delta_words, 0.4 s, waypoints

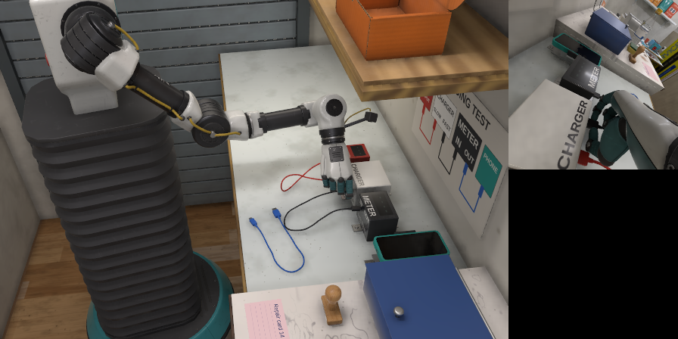R 203 869 956, 12 99 -1, 0 -1 -100, 4, tips 15 34 106, 21 59 108, 7 45 63, -10 43 56, -22 42 51. Base. Camera 907, -2 63 77, 100 4 0

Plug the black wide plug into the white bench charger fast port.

R right 13 up 1 away 2 cw 1 close 4t505516491i501483489m500500500r500500500l500500500 B500500500
